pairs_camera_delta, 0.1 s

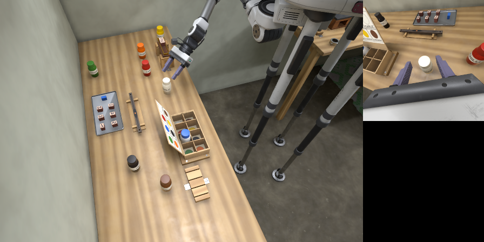R -59 -234 1178, -59 79 20, -66 -61 44, 62. Base. Camera 1755, 0 -57 -82

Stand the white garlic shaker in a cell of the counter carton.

position x=-3 y=+6 z=+5
